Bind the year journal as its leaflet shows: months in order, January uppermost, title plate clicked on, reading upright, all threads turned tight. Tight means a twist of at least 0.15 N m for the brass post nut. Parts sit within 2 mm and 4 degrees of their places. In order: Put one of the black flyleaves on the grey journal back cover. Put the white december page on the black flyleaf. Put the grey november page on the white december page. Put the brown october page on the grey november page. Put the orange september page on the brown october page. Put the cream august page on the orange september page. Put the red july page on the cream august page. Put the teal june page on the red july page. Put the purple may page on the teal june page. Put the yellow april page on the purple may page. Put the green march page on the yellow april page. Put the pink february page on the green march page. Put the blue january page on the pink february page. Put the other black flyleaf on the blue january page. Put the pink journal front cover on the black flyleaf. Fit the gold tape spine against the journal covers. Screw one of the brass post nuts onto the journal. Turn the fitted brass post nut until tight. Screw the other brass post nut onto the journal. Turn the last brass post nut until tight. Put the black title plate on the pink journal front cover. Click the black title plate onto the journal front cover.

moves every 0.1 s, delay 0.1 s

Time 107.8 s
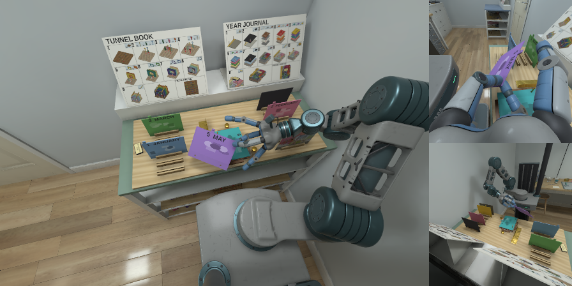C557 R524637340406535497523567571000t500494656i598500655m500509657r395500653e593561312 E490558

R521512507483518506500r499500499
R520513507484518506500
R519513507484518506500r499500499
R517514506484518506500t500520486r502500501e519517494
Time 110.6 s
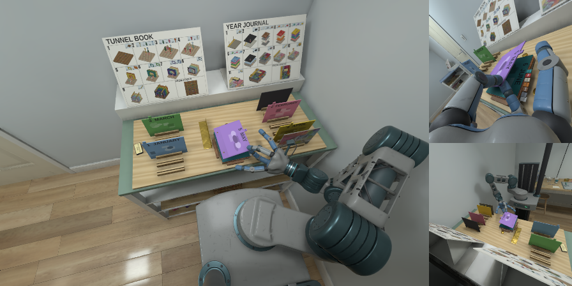C557 R539659345421513559521598505000t500494656i598500656m500509656r402500655e617597308 E490558

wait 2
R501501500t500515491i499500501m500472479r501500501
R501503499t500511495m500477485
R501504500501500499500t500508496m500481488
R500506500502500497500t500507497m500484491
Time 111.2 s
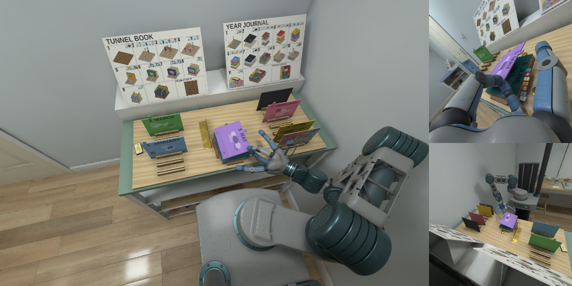C557 R539659345421514559521598505000t500493657i597500656m500509657r403500656e618598308 E490558

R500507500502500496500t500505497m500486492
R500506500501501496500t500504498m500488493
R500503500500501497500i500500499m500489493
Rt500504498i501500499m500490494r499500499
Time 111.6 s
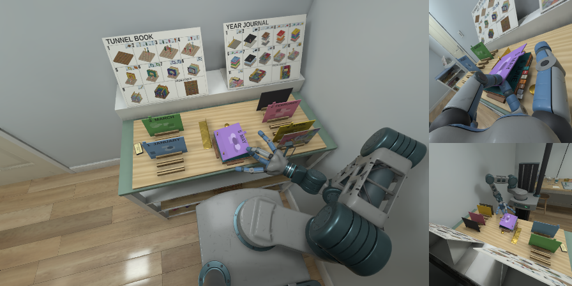C557 R539662345422517560526596507000t500492657i597500656m500509657r403500656e617598308 E490558

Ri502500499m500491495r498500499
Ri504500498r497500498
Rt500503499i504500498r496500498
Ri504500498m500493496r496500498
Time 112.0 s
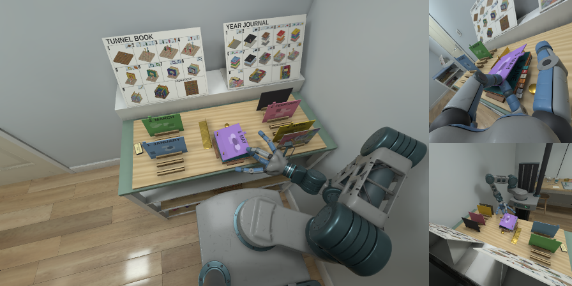C557 R539662345422517560527596507000t500492657i599500655m500510657r401500655e617598308 E490558

R500500500499500499500t500501499i501500500m500497498r499500500
R500500500498500497500t500500499i498500501m500501500r502500501
R499500500496499493500t500497500m500502500e490477499
R499500500492499490500t500495500m500504500e482461498
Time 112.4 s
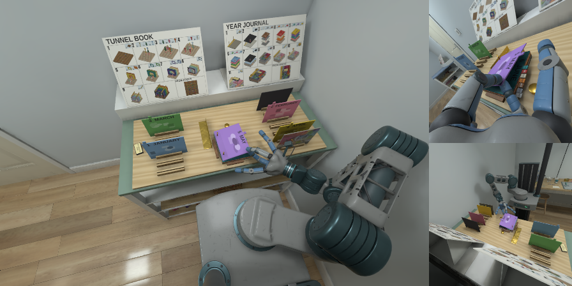C557 R539662345423521560530595505001t500491657i601500655m500511657r400500655e615593308 E490558

R502500499491500488500t500491500i508500495m500507499r492500495
R505500497491501488500t500493500i516500490m500507500r485500491e478455488
R508500495492500489500i518500489m500504500r485500491e478460481
R509498494494500491500i516500489r487500491e482465480
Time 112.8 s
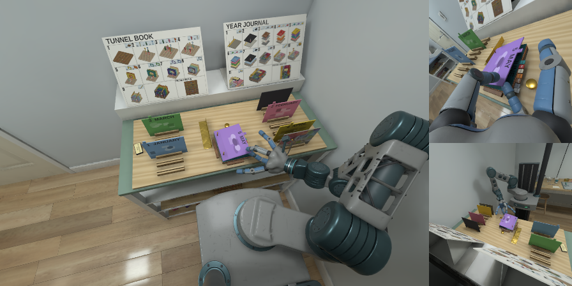C557 R541663344428541556545589493016t500483657i609500650m500518657r392500650e606574304 E490558

R509497494494500492500i511500491r489500492e483469479
R508496495494499492500i507500494r490500492e479471478
R504490505495493489500m500499500e469465479
R502482520497486485500e463463483
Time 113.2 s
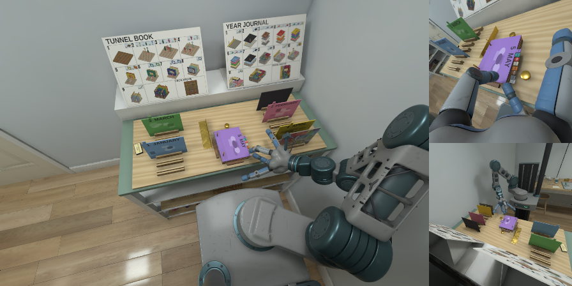C557 R545661341433554551556582486017t500482657i622500640m500519657r379500641e597561295 E490558

R501478528497481482500i501500499e464468486
R502477527498479481500r499500499
R504479524499479481500
R506481521499479482500
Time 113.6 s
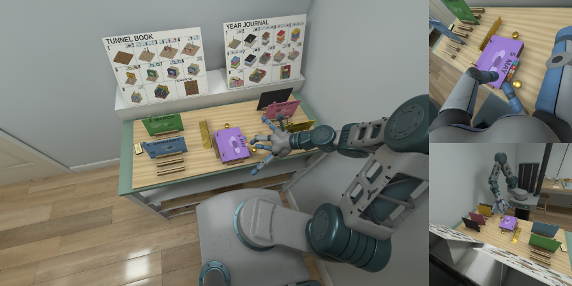C557 R546653351438572530576564502016t500482657i624500638m500518657r376500638e585550292 E490558

R508482518499479482500
R510483514500479482500
R511486511501478483500
R513488508501478484500
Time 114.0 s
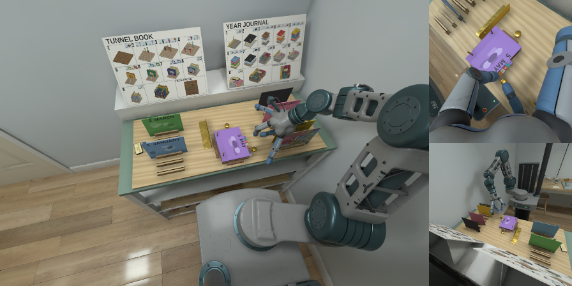C557 R550646358453587512586543528016t500482657i624500638m500518657r376500638e581548294 E490558

R516490505502477484500
R518491501502477484500
R521492500502476485500
R524493501503476486500
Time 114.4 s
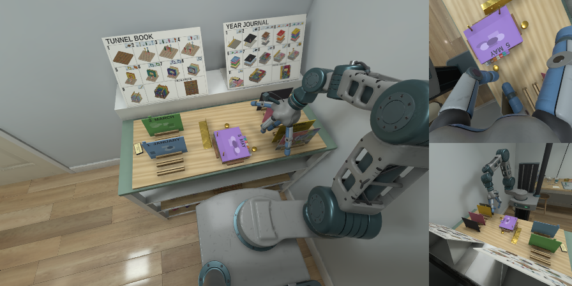C557 R558641359472596502580522556016t500482657i624500638m500518657r376500638e578547295 E490558

R527493503503475488500
R531492505503474489500
R536493508503473491500
R540493510503472494500
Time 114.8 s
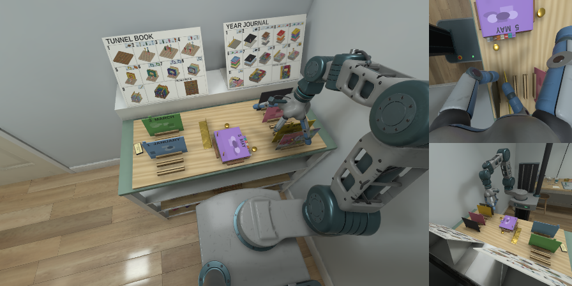C557 R571637361488599500556507582016t500482657i624500638m500518657r376500638e578546294 E490558

R544493513502472497500
R547494515502473499500e515511514
R549495517502473500500
R550496517502472502500
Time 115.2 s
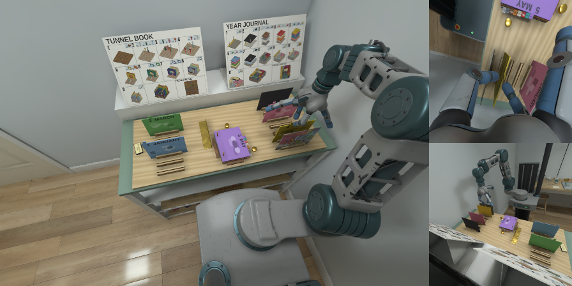C557 R590634366491600500519502598016t500482657i624500638m500518657r376500638e584550300 E490558

R548500518501474502500
R544505517501476502500
R530515511501484501500
R513528505501493500500
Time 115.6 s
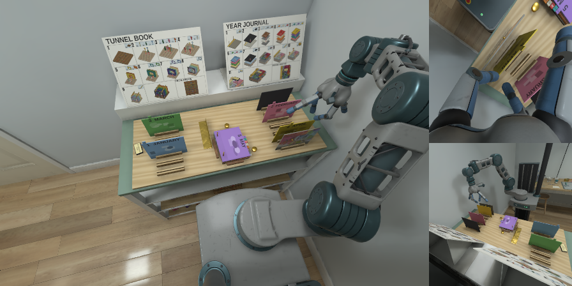C557 R609634373488599498482500598016t500482657i624500638m500518657r376500638e594556310 E490558

R502530502500498500500
R498525500
R499516500
hold
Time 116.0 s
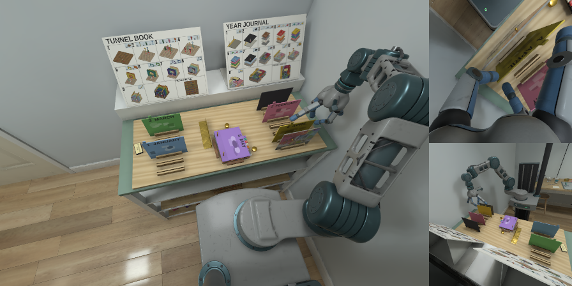C557 R611645374488599497478500598016t500482657i624500638m500518657r376500638e595559312 E490558

hold
hold
Rt500502500m500498500
Rt500505500m500495500
hold
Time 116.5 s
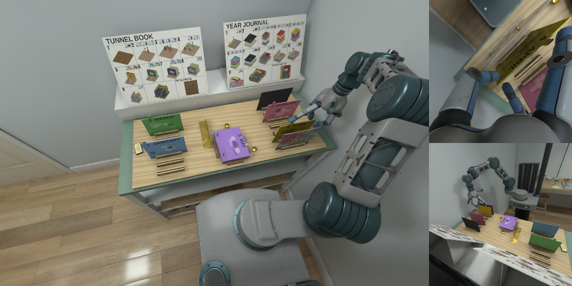C557 R611646374488599497478500598015t500483657i624500638m500517657r376500638e594559312 E490558

Rt500505500m500495500
Rt500505500m500495500
Rt500505500m500495500
Rt500505500m500495500
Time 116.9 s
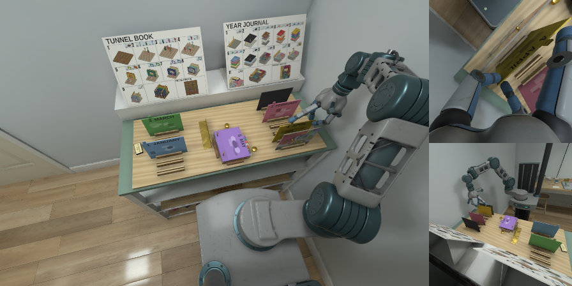C557 R611646374488599497478500598002t500490658i624500638m500511657r376500638e594559312 E490558

Rt500501499m500499499
Ri499500501m500498499r501500501
R496496499501500499500i498500502r502500502
R491490497501501497500i497500503m500498499r503500503
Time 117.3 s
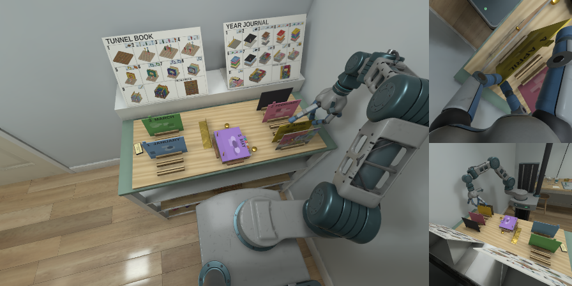C557 R611646374488599497478500598001t500490657i624500638m500510658r376500638e594559311 E490558

R485483495501501496500
R480479494501500495500m500499499
R475478494501500494500t500501500r500500499
R470477493501500493500r499500499
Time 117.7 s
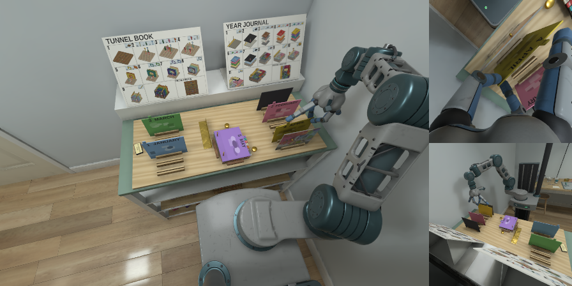C557 R604639372495600499479499598001t500490657i621500641m500510658r379500641e586553305 E490558

R467479493501500493500i501500499r500500499
R466482492501500493500r501500501
R467485492501500493500
R468488493501500494500i499500501
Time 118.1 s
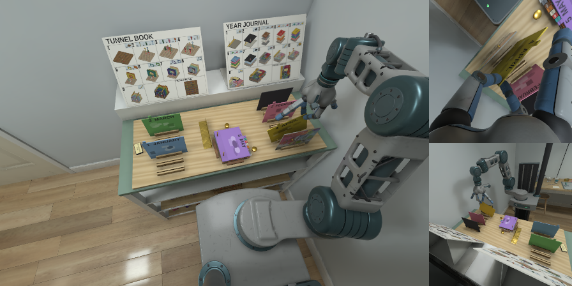C557 R590630369505600502479499598001t500490658i622500640m500510657r379500641e578548298 E490558

R473492495501500495500
R479495496500500496500
R487497497i500500499
Ri501500499
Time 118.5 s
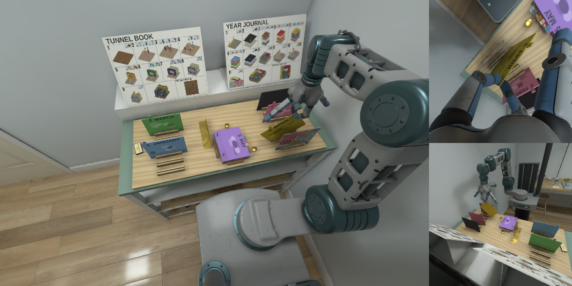C557 R580627367512599503479499598001t500490658i621500641m500510657r380500641e574546295 E490558

Ri501500499
Ri499500501
Rt500502499m500498499
R496493499t500509495i497500502m500486493r502500502
